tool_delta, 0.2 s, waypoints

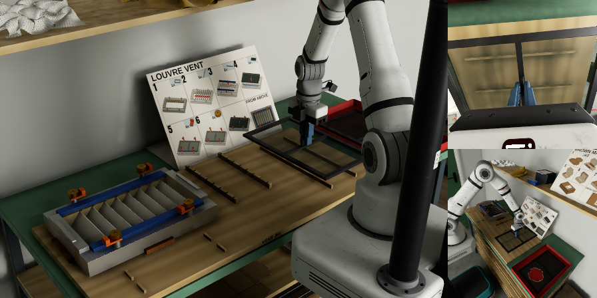R 229 788 1504, 0 100 1, 63 0 -78, 7. Camera 886, -1 48 88, 100 1 0

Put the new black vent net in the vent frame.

R470506459500500493493
